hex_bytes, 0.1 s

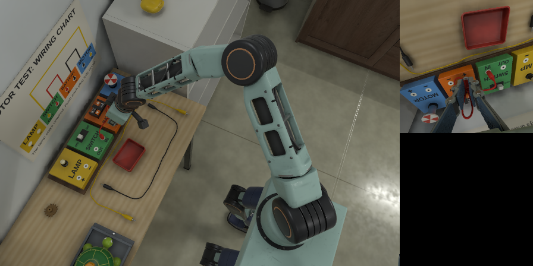R -237 1063 454, -36 93 11, -41 -6 -91, 12. Base. Camera 1140, 5 93 36, 100 -5 0

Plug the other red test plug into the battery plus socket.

80D7FE821800800800FFF800800800
